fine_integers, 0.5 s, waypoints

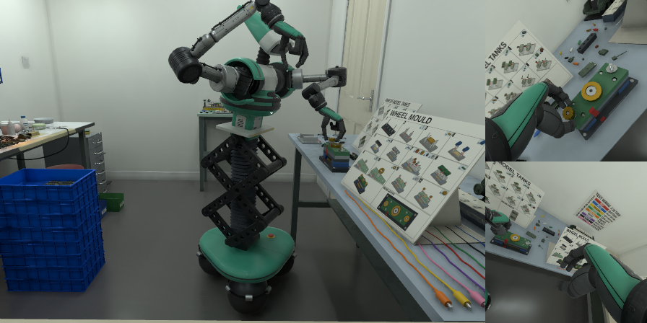R 334 -344 1202, 1 0 -100, 97 26 1, 24, tips 15 27 125, 23 66 126, 6 67 125, -10 40 66, -21 39 59. L 415 -24 906, 1 -1 -100, -98 -22 -1, 32, tips 15 -23 124, 24 -70 125, 7 -71 125, -10 -40 66, -22 -39 60. Base. Camera 743 -1418 1164, -47 84 -26, 87 49 2
33416,-34414,120240,19074,24880,135,2404,1514,2717,12465,2342,6575,12557,597,6668,12503,-989,4021,6585,-2092,3915,5939,41541,-2430,90586,-24487,19645,-201,3176,1530,-2348,12449,2419,-6988,12497,666,-7059,12545,-1020,-4018,6566,-2155,-3876,5963,0,0,0

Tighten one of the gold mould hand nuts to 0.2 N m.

33411,-34418,120230,19076,24875,140,2390,1522,2682,12463,2341,6588,12560,593,6588,12509,-993,4025,6562,-2090,3869,5930,41533,-2444,90627,-24130,20009,-123,2021,1538,-2975,12352,2320,-6451,12524,666,-6506,12452,-1032,-4093,6494,-2126,-3869,5963,14,1,3
